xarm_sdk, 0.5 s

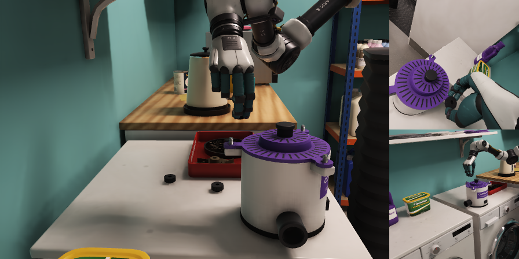R 525 -415 208, 0 0 -100, 92 39 0, 21, tips 15 27 124, 24 63 125, 6 63 125, -10 42 56, -22 41 51. Base. Camera 1133 -267 354, -89 -35 -28, -36 93 -3
arm.set_servo_cartesian([524.8, -415.2, 207.8, -179.9, -0.3, 113.1])
arm.set_gripper_position(185)
arm.move_thumb(15.5, 27.0, 123.8)
arm.move_index(24.0, 62.7, 125.1)
arm.move_middle(6.5, 62.9, 125.3)
arm.move_ring(-10.4, 42.4, 55.9)
arm.move_little(-21.9, 41.5, 51.1)
base.move(0.0, 0.0, 0.0)

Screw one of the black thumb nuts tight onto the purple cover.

arm.set_servo_cartesian([549.0, -361.0, 230.3, -180.2, -0.3, 135.7])
arm.set_gripper_position(56)
arm.move_thumb(16.8, 40.3, 120.3)
arm.move_index(22.8, 56.7, 123.2)
arm.move_middle(6.2, 56.2, 122.9)
arm.move_ring(-10.6, 42.6, 55.5)
arm.move_little(-21.2, 40.6, 52.0)
base.move(0.1, -0.1, 0.0)
